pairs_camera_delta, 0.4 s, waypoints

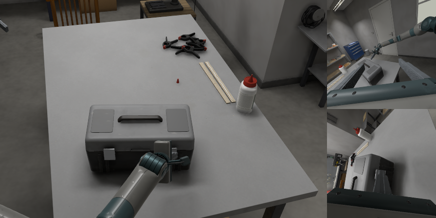R 36 164 1281, 26 -1 96, 0 100 1, 0. L -587 -238 1207, 75 62 -22, -63 58 -52, 128. Camera 1110, 4 -76 -65

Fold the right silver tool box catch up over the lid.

R: position x=+1 y=+9 z=-35 rotation rx=+0.1 ry=-0.2 rz=-0.1 | L: position x=-1 y=+0 z=-1 rotation rx=+0.1 ry=+0.0 rz=-0.1
